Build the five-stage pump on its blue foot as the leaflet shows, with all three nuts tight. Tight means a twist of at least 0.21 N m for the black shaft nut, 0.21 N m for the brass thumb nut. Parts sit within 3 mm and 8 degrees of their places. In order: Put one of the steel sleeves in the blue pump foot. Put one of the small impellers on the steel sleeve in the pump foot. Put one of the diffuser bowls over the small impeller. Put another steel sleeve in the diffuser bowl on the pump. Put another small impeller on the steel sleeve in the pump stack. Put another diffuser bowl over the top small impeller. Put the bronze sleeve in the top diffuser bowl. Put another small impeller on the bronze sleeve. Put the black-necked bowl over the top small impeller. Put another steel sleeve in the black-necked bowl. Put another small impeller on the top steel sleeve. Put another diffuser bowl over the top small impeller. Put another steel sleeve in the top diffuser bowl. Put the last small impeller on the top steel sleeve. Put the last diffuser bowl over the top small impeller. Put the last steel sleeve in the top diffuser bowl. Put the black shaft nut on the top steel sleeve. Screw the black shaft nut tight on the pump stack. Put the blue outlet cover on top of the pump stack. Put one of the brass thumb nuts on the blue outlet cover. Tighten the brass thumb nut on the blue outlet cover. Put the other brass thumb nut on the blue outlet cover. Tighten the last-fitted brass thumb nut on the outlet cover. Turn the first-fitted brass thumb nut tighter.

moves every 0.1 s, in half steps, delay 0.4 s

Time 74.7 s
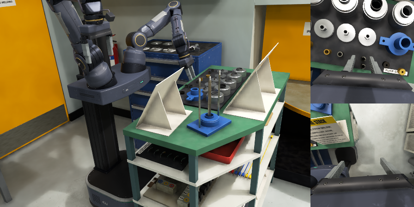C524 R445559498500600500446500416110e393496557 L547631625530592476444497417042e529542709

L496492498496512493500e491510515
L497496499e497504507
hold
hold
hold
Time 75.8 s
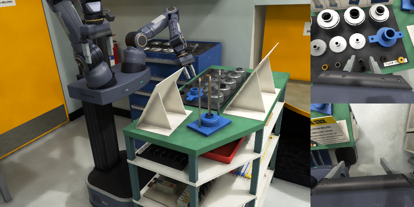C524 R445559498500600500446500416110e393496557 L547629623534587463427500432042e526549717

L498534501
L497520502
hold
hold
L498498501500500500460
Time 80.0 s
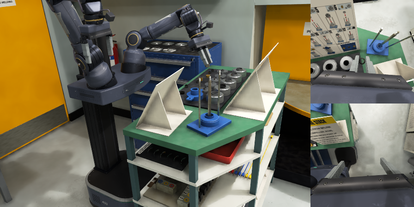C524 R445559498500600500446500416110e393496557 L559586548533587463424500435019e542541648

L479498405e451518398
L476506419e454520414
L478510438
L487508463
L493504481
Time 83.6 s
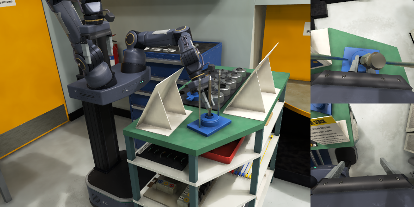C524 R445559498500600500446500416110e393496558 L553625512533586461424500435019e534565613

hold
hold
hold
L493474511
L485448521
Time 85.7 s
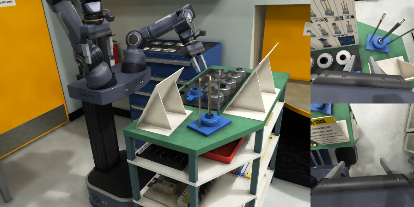C524 R445559498500600500446500416110e393496557 L553599565535586464429499430042e544541663

L524556596e486516579
L524558596500496500500e481518580
L523560590500496500500e481522573
L521566583e482528565
L516560568e485528552
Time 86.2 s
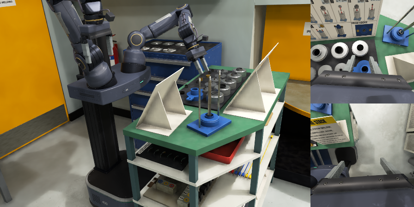C524 R445559498500600500446500416110e393496557 L560611587536587465432499427042e541544686

L510548550e490524537
L507530534
L503518520
L501508509
hold
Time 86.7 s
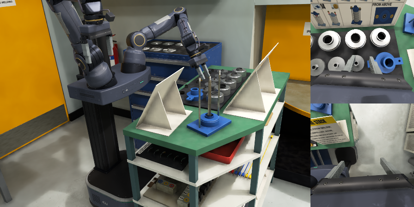C524 R445559498500600500446500416110e393496557 L565627608537587466433499426042e537550702

hold
hold
hold
hold
L498498497
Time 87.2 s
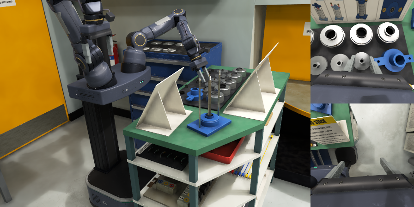C524 R445559498500600500446500416110e393496557 L566631612537587466433499426042e537551704

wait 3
L497522502502496499500
L497546502502494499500
L498556501e517548497
L498546501
L497528502
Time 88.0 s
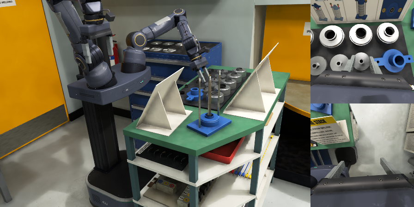C524 R445559498500600500446500416110e393496557 L566632611537587467434500425042e537552703

hold
hold
L500498500500500500460
L500498500500500500460
L498498501500500500460
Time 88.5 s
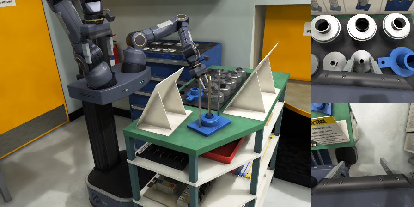C524 R445559498500600500446500416110e393496557 L566642611538587468435500424042e540560702

hold
L498498501499500498463
hold
hold
hold
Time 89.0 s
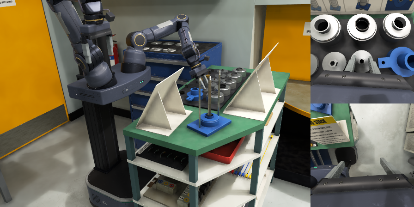C524 R445559498500600500446500416110e393496557 L566642611538587468435500424022e540560702

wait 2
L498474501
L499448498e489462502
L498420485500500500500e489446493
L495406470e490440480
L493410448500502500500e501450457
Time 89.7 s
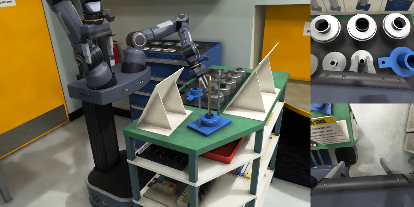C524 R445559498500600500446500416110e393496557 L566640611538587468435500424020e540559702

L492424427500504500500e514466442
L493432413500504500500e521478428
L491438409500504500500e523486422
L490438408e520488422
L490438408499504498500e516488420
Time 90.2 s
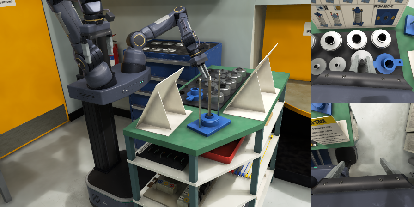C524 R445559498500600500446500416110e393496557 L565620601538587467434500425020e539546695

L490438408e512490417
L491440409499504498500e507492416
L489440410e502492416
L489440410498504501500e498492414
L490438408e494492410
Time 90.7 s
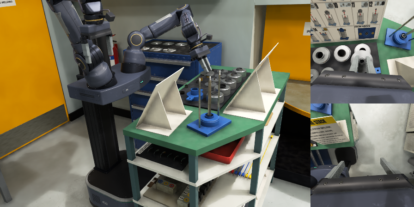C524 R445559498500600500446500416110e393496557 L563602575537587466432500427020e543543674

L490440408500504500500e490496408
L490442408499504498500e483498405
L488448409499504498500e477498406
L485458403e470502399
L479468398499502498500e463508394
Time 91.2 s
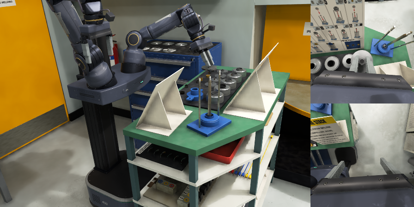C524 R445559498500600500446500416110e393496557 L561587550535587465429500429020e543541651

L476486400e456516395
L475498407e453520402
L478504419
L482508441
L489506462
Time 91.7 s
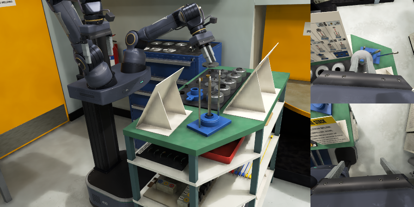C524 R445559498500600500446500416110e393496557 L556580525534587465428500431020e534542625

L494502483
L499500494
hold
hold
hold
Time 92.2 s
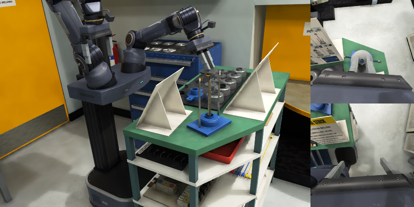C524 R445559498500600500446500416110e393496557 L553582512535587464428500430020e525545610

hold
hold
L499498506
L500496507
hold
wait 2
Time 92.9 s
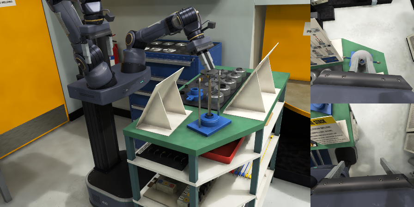C524 R445559498500600500446500416110e393496557 L552582512535587464428500430020e525546610

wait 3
L502508499500508500500
L505520497498514501500
L505534497498512501500
L501542502
L499554503
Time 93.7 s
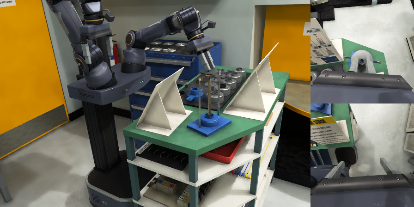C524 R445559498500600500446500416110e393496557 L553582512534587464427500432020e525546610

L498564504e517536501
L499578503
L499592503
L500598504
L499600503
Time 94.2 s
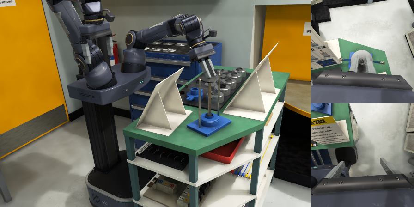C524 R445559498500600500446500416110e393496557 L553593511532587461423500436020e529552612

L499588503e509548499
L499568503
L499548503
L499528503500500500518
L499510503
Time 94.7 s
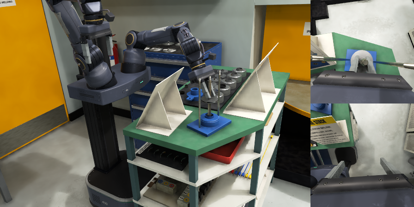C524 R445559498500600500446500416110e393496557 L553618511532587462423500436020e533563612

hold
hold
hold
hold
hold
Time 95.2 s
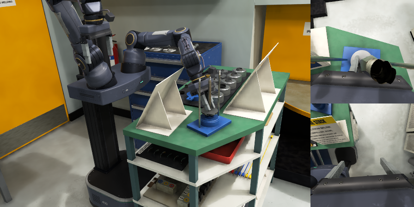C524 R445559498500600500446500416110e393496557 L553627511532587462423499436020e533567612

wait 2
L491474512
L483446522
L476418534e512454528
L470404540e511446533
L471394544e508438540
